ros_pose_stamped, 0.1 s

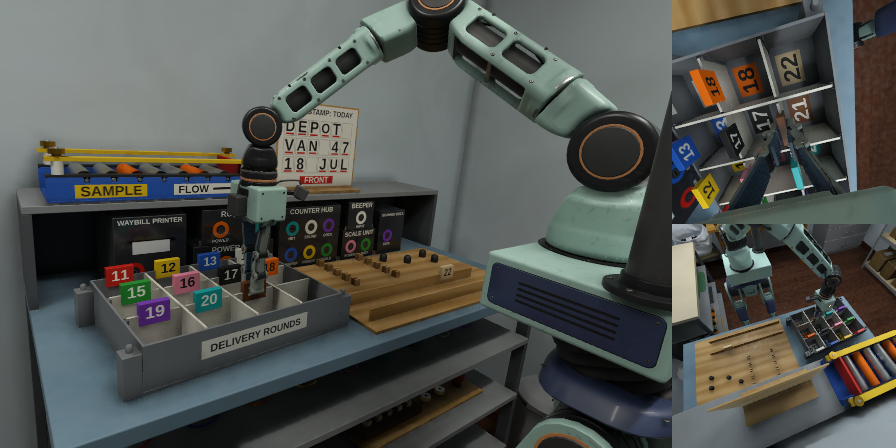R 458 324 876, 0 0 -100, -100 -7 0, 11. Base. Camera -208 680 1171, 76 -61 -23, -61 -79 9
pose: {position: {x: 0.4585, y: 0.3239, z: 0.8763}, orientation: {x: -0.733, y: 0.680, z: -0.001, w: 0.003}}
gripper: {position: 0.0108}
base: {forward: 0.0000, left: 0.0000, turn_left: 0.000}

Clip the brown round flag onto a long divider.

pose: {position: {x: 0.4585, y: 0.3239, z: 0.8718}, orientation: {x: -0.733, y: 0.680, z: 0.002, w: 0.001}}
gripper: {position: 0.0000}
base: {forward: 0.0000, left: 0.0001, turn_left: 0.000}
